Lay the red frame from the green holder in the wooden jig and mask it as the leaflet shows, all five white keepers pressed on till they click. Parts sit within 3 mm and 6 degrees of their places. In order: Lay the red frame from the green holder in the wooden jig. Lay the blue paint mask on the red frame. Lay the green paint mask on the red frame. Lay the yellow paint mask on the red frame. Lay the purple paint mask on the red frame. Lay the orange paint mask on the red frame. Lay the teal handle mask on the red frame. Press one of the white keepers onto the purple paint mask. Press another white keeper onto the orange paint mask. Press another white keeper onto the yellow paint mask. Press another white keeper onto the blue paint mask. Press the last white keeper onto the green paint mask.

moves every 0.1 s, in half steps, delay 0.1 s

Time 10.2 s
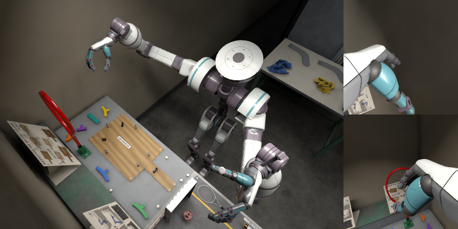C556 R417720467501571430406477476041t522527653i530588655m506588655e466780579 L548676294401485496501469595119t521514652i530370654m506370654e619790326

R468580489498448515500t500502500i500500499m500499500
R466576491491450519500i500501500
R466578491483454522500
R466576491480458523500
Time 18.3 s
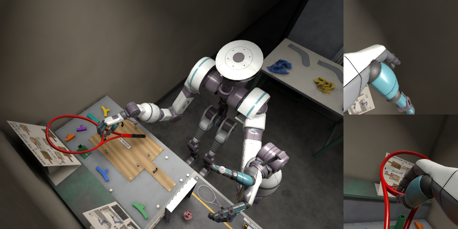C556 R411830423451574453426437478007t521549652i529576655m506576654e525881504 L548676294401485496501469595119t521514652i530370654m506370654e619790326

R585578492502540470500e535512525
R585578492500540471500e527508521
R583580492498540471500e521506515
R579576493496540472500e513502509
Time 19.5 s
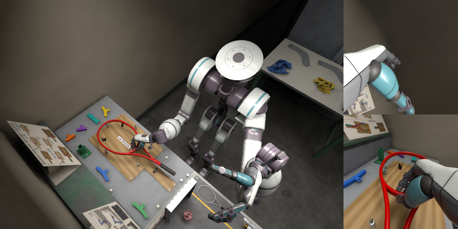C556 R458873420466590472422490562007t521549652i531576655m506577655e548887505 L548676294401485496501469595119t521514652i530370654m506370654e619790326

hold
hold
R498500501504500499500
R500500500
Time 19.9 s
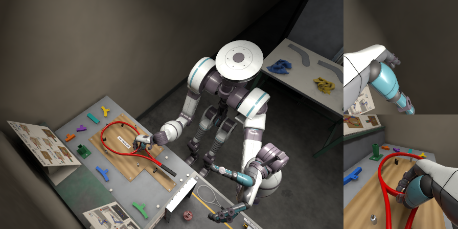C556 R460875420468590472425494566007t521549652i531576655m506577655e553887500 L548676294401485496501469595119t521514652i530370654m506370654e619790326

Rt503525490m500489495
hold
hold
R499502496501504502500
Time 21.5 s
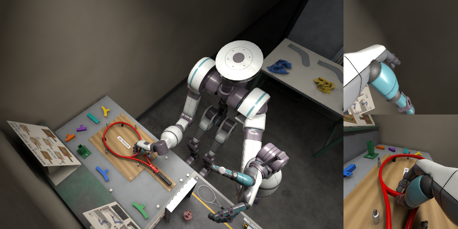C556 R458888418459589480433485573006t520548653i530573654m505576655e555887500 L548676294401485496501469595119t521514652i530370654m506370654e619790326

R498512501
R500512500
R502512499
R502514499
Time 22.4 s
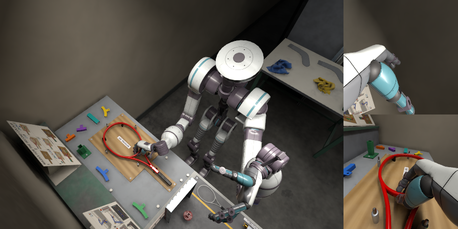C556 R458890418458589480433485573006t521548653i531574654m506576655e555887501 L548676294401485496501469595119t521514652i530370654m506370654e619790326

R498488501
R500484500500500500500e491498498
R500480500
R500480500
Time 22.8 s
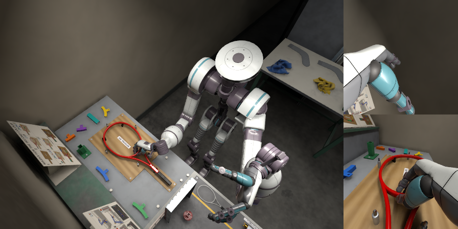C556 R458887418458589480433485573006t521548653i530573654m506576655e555887500 L548676294401485496501469595119t521514652i530370654m506370654e619790326

R500480500
R500484500
R500490500
hold
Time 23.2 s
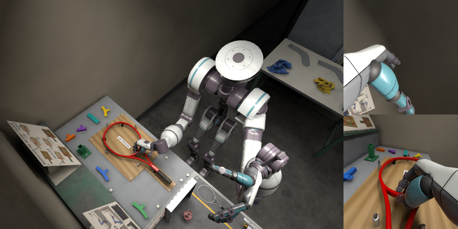C556 R458884418459589480433485573006t521548653i530573654m506576655e554887499 L548676294401485496501469595119t521514652i530370654m506370654e619790326

Rt507526489i499485494m501489494
hold
R502500499501502502500
R502500501498500509500
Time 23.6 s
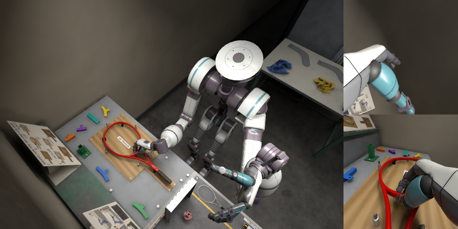C556 R458883418458589480433485573006t521549653i530574654m506576654e554887499 L548676294401485496501469595119t521514652i530370654m506370654e619790326

R504502501496500516500
R505506503496500516500
R504510501499500511500
R502514501
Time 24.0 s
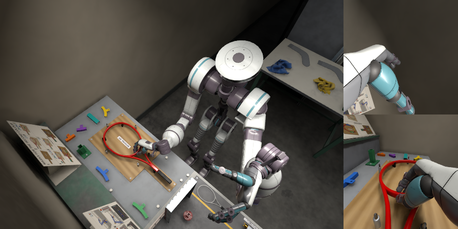C556 R459884418450584478434480573006t522549652i530574654m506576654e555887503 L548676294401485496501469595119t521514652i530370654m506370654e619790326

R500516500
R500518500
R501518502e499500511
R501516502
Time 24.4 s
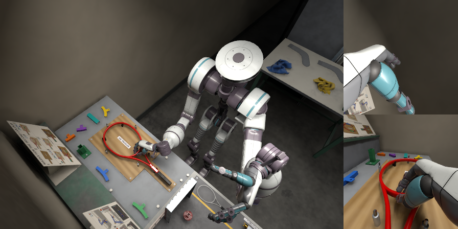C556 R459888418449583478435479573006t521549653i530574654m506576654e556888505 L548676294401485496501469595119t521514652i530370654m506370654e619790326

R499512502
R500508500
R502506499
R502508499
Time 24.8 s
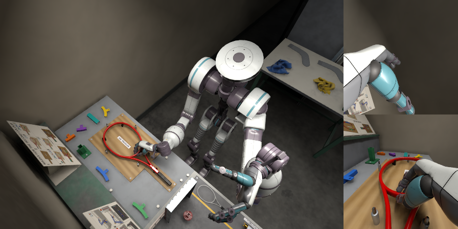C556 R459890418449583478435479573006t521549653i530574654m506576654e556887506 L548676294401485496501469595119t521514652i530370654m506370654e619790326

R500508500
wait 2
R500502500
R500494500
R500490500500502500500
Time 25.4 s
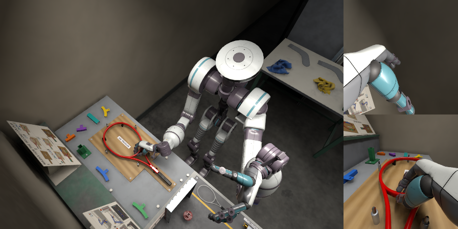C556 R459890418449583478435479573006t522549653i530574654m506576654e556888506 L548676294401485496501469595119t521514652i530370654m506370654e619790326

R500484500
R500480500
R500480500
R500482500
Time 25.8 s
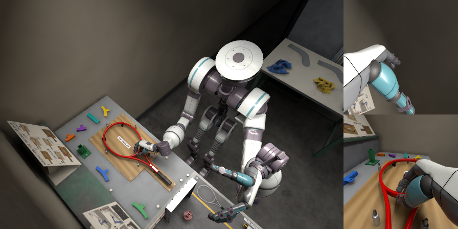C556 R459887418449583479435479573006t521549652i530574654m506576654e556887505 L548676294401485496501469595119t521514652i530370654m506370654e619790326

R500484500
R502488499
hold
hold
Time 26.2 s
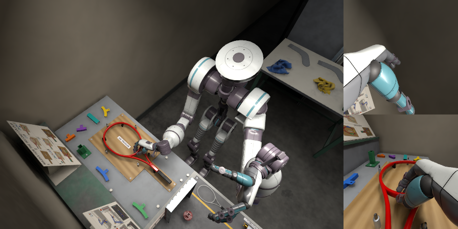C556 R459884418449583478435479573006t522549652i530574654m506576654e556887503 L548676294401485496501469595119t521514652i530370654m506370654e619790326

hold
R502500501502500508500
R502500501501500512500
R504506501501500512500e495502520
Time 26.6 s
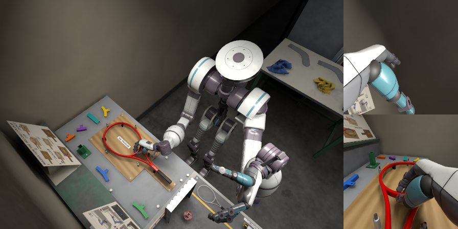C556 R459884418446582479436476573006t522549652i530574654m506576654e556887504 L548676294401485496501469595119t521514652i530370654m506370654e619790326

R502510501502500508500
R502516501501500504500
R500516500
R500518500
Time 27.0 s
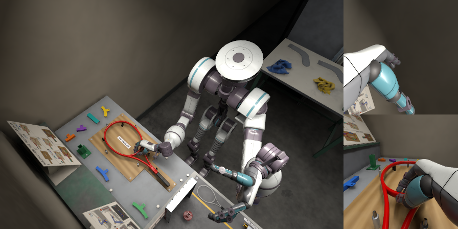C556 R459886418442579479437473573005t522549652i530574654m506576654e556888507 L548676294401485496501469595119t521514652i530370654m506370654e619790326

R500524500
R498528501
R496530501t502525489i499482493m500491496
R498532499
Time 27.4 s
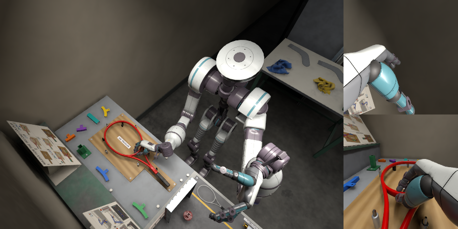C556 R459886418441578479437472573005t524550652i531576654m506576654e556887508 L549676294401485496501469595119t521514652i530370654m506370654e619790326

R499534498
R498534499
R496534499
hold
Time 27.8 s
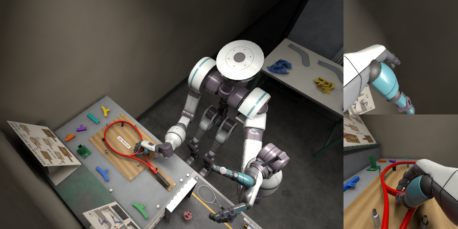C556 R459887418440577479437472573005t524551651i531577654m506577654e556888508 L549676294401485496501469595119t521514652i530370654m506370654e619790327

hold
R496532499
R496528499
R494522500
R494516500
R496510499
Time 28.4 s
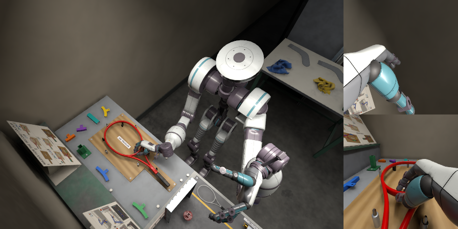C556 R459887418441578479437472572005t524551651i531577654m506577654e556888508 L548676294401485496501469595119t521514652i530370654m506370654e619790326

R496502499
R496496501e491498498
R496492501
R498492501
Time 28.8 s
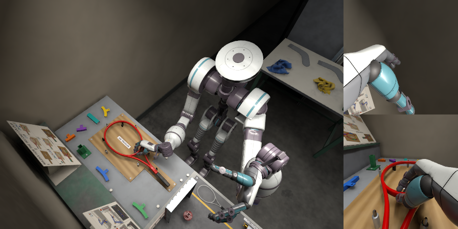C556 R459886418442579479437472573005t523550652i530576654m506577654e556888508 L548676294401485496501469595119t521514652i530370654m506370654e619790326

hold
hold
hold
R500502500
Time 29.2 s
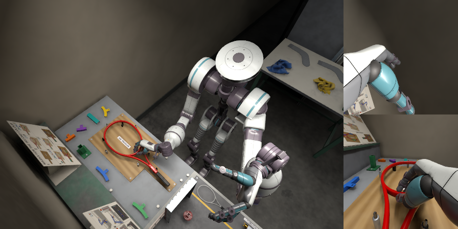C556 R459885418442579479437473573005t522550652i530576654m506577654e555888507 L548676294401485496501469595119t521514652i530370654m506370654e619789326

hold
hold
R500504500
hold
hold
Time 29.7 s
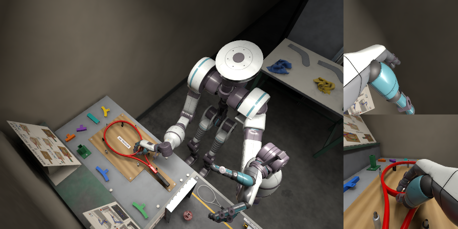C556 R459885418442579479437473573005t522550652i530576654m506577654e555888507 L548676294401485496501469595119t521514652i530370654m506370654e619789326

hold
R503502503501494502500e490500522
R503502503499490502500e476498538
R503504503499490502500e472498539
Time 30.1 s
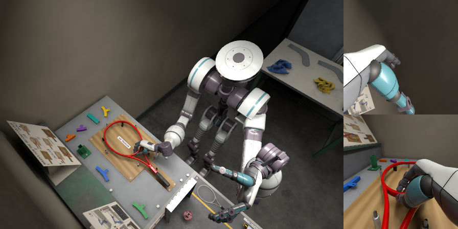C556 R459886418442578478435472571005t523550652i530576654m506576654e554888509 L548676294401485496501469595119t521514652i530370654m506370654e619789326

R501504504e474496531
R503512503500498500500e487498518
R500512500
R502516499t504525489i499482494m500491497
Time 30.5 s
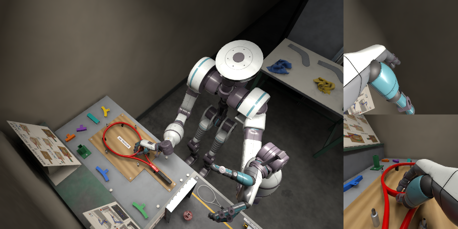C556 R459887418442578475433472569005t523550652i530576654m506576654e549887515 L548676294401485496501469595119t521514652i530370654m506370654e619789326

R500516500
R499516502e491498511
R499514502e478496517
R501510502e475496514
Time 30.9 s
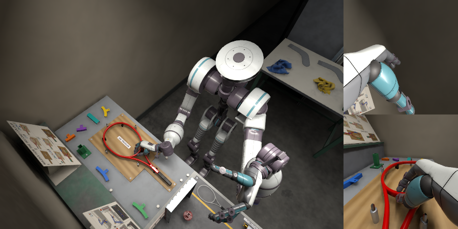C556 R459890418442577475433472569005t523550652i530575654m505576654e549887516 L548676294401485496501469595119t521514652i530370654m506370654e619790326

R502510499e478498511
R500510500e486500508
R499512502
R499512502499500498500
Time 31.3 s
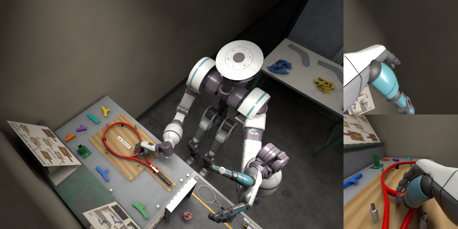C556 R459890418442577475433472569005t523550652i530575654m505576654e544886518 L548676294401485496501469595119t521514652i530370654m506370654e619790326

hold
hold
R500508500
hold
R500506500
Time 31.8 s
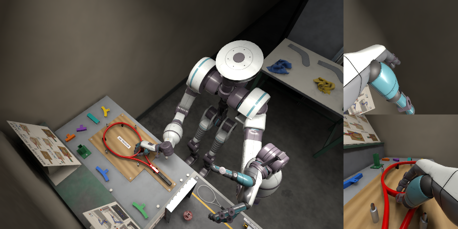C556 R459890418442577475433472568005t523550652i530575654m505576654e544886518 L548676294401485496501469595119t521514652i530370654m506370654e619790326

R501506498
R501508498
hold
R502506499498500501500
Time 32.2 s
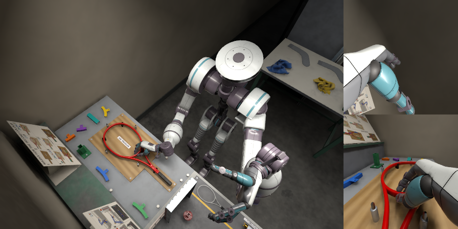C556 R460891418442577475433472569005t523550652i530575654m505576655e544886518 L548676294401485496501469595119t521514652i530370654m506370654e619790326

hold
R502508499498500501500
R502508499498500501500
R502508499498500501500
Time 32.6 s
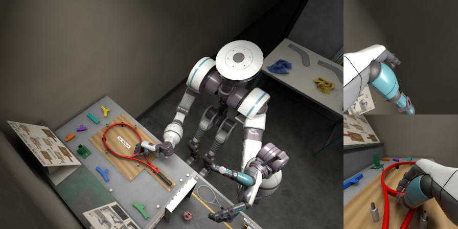C556 R460891418440576474433472569005t523550652i530576654m505576655e545886519 L548676294401485496501469595119t521514652i530370654m506370654e619790326

R500508500498500501500
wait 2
R500506500t502513495i500491497m500495498
R500504500t500499500i500499500m500499500
Ri500501500m500501500
R499502498
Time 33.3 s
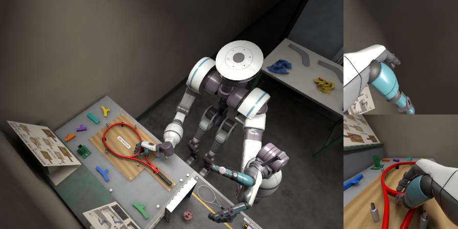C556 R460891418440575473434472569008t523548652i530577655m505577655e545886519 L548676294401485496501469595119t521514652i530370654m506370654e619790326

Rt500500499i500501500m500501500
R499500498t500499500i500501500m500501500
R500480500t500495500i500505500m500505500
R500456500t499485501i499509500m500508500
R502434499t499483501i499511500m501510500e485498484
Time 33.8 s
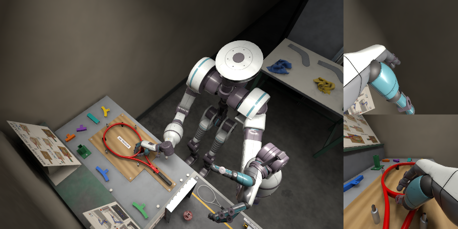C556 R460888418440575473433472569015t523545652i530580655m505581655e545886519 L548676294401485496501469595119t521514652i530370654m506370654e619790326

R502424499t499486501i500509500m501508500e479496479
R499430498i500504500m500504500e481496478
R499444498t500496500i501500500m500500499e486496479
R500470500t500498500i500498500
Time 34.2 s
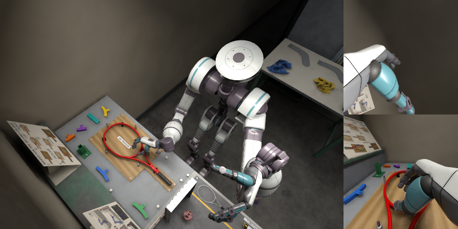C556 R460872418440575473433472569041t522529653i530590655m506590655e542886515 L548676294401485496501469595119t521514652i530370654m506370654e619789326

Ri500498500
Rm500499500
hold
hold
hold
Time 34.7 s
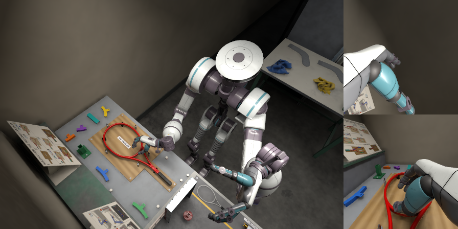C556 R460870418440575473433472569040t521528653i530588655m506588654e541885513 L548676294401485496501469595119t521514652i530370654m506370654e619790326

R500500500
hold
hold
R500500500
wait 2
Rt500499500i500502500m500499500
Rt500490502i498512502m500490495
Rt500476502i495527502m501471472
Rt500467500i494531500m502470454
Rt501474498i494526496m501482454
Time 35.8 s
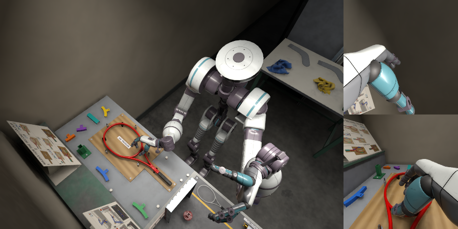C556 R460870418440575473433472569055t521511656i527609657m508566636e540885513 L548676294401485496501469595119t521514652i530370654m506370654e619790326

Rt500481496i497516496m500496472
Ri498507497m501499486
Rm501499492
hold
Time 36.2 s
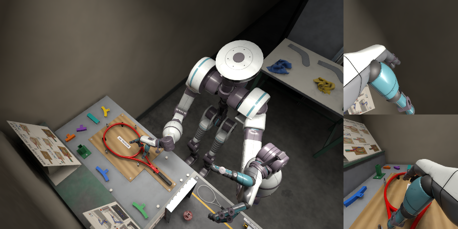C556 R460870418440575473433472569084t521487652i522627654m508555596e540885513 L548676294401485496501469595119t521514652i530370654m506370654e619790326

Rm500499498
hold
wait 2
R488498493499500496500t500507502i499499500
R471494486500500492500t500511502i499495500
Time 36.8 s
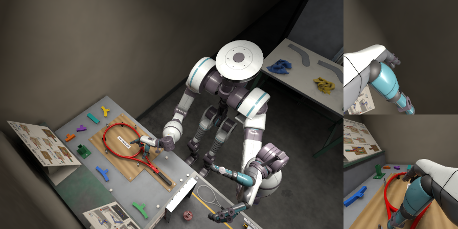C556 R460870418440576473433472569082t521486652i522624655m508554593e540885513 L548676294401485496501469595119t521514652i530370654m506370654e619790326

R458492477499500488500t500513502i499493500
R450496473499500488500t500512500i500493499e471492457
R445500470499500488500t500510499e464488456
R442502471498500486500t500509500i500495499e466486454
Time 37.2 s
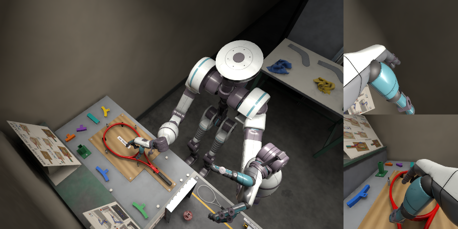C556 R452869413446579472432478570063t521500654i521614656m508554593e536884505 L548676294401485496501469595119t521514652i530370654m506370654e619790326

R441502469498500486500t500509500i500493500e468486453
R443506469499500488500t500510500i500491500e468484455
R443510469499500488500t500510500i500490500
R441510469497500490500t500510500i500490500
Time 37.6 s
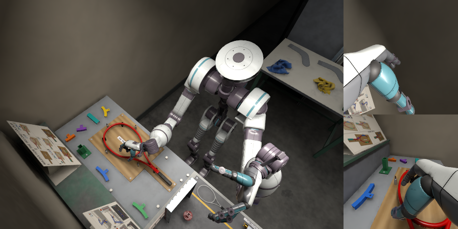C556 R438870406455584471430486570045t521514653i522604655m508554593e528881495 L548676294401485496501469595119t521514652i530370654m506370654e619790326

R443514471497500490500t500509500i500489500
R443516471497500490500t500509500i501489500
R445520470497498490500t500508500i500495500e468480470
R447524474497498490500t500502500i500495500e467480474
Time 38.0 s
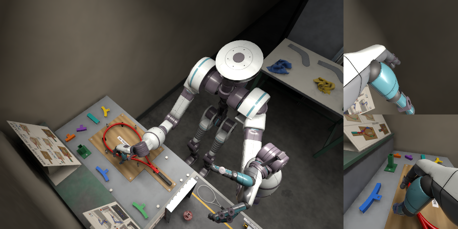C556 R427873400461587470429492570029t521524653i522592655m508554593e522877486 L548676294401485496501469595119t521514652i530370654m506370654e619790326

R454526478498500492500t500502500e473482479
R463526480498500494500t500503499i501493499m500500499e466482491
R471524486499500496500t500501500i500499500m500501500e458482506
R479520492499500496500t500501500m500500501e458484514
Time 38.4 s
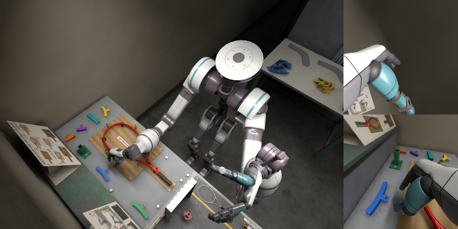C556 R417879395467589469429498570022t521528653i522587655m508554593e515873482 L548676294401485496501469595119t521514652i530370654m506370654e619790326

R491510496m500500501e474490512
hold
R502500499
R500500500
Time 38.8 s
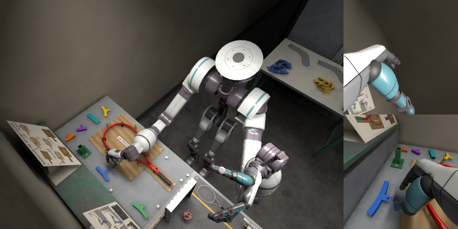C556 R414882394468589468429500570022t521529653i522588655m508554593e510870484 L548676294401485496501469595119t521514652i530370654m506370654e619790326

R498504499
R485518490e487494500
R471536479e465482502
R461548474e465478496
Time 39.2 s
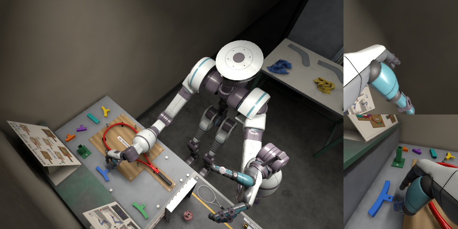C556 R413883393468589468429500570022t521529653i522588655m508554593e509870484 L548676294401485496501469595119t521514652i530370654m506370654e619790326

R463552473499498498500
R475544480
R491532490
R499518496
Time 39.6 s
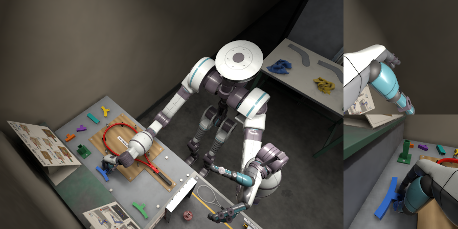C556 R405894388469590468428500570022t521529653i522588655m508554593e504866481 L548676294401485496501469595119t521514652i530370654m506370654e619790326

R499512498
hold
hold
hold
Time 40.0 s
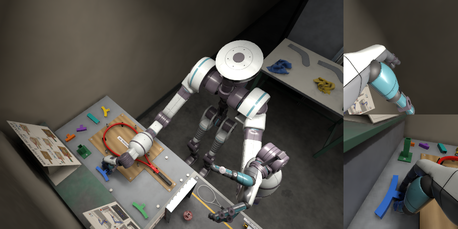C556 R405896387469590468428500570022t521529653i522588655m508554593e504866480 L548676294401485496501469595119t521514652i530370654m506370654e619790326

hold
Rt500502500i500497500
Rt500505500i501494500
R500502500t500509500i501493500
Rt500504500i501493500
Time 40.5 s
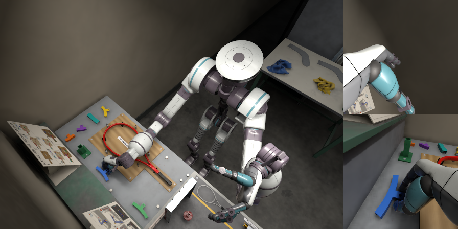C556 R405896387469590468428500570018t522531653i523585655m508554593e504866481 L548676294401485496501469595119t521514652i530370654m506370654e619790326

Rt500504500i501494500
Rt500504500i500496500
Rt500499500
Rt500503499i500495499m500500499
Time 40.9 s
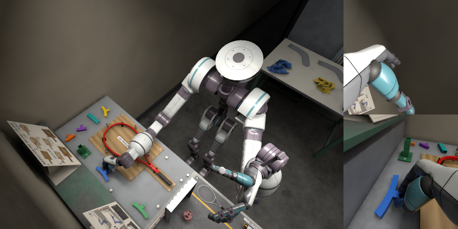C556 R405897387469590468428500570009t522537653i524578655m508554593e504866481 L548676294401485496501469595119t521514652i530370654m506370654e619790326

R500500500500498500500t500506498i501491497m500499496
R499500502500486500500t500508498
R495500506500472500500t500508498i501492498m500500496
R492500509500464500500t501510498i501492498m500500496
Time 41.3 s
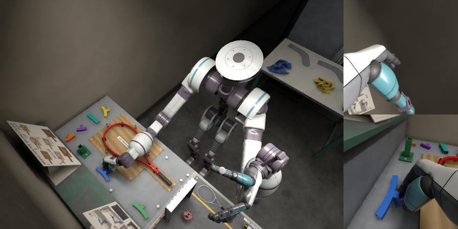C556 R405897387471590467425500567007t521537653i524575654m508554590e504867482 L548676294401485496501469595119t521514652i530370654m506370654e619790326

R490500509498460501500m500500496e476502567
R488498510498458501500m500500496
R491500511498456499500t501508498m500500496
R490498509498456499500t501507498i501493498m500500496
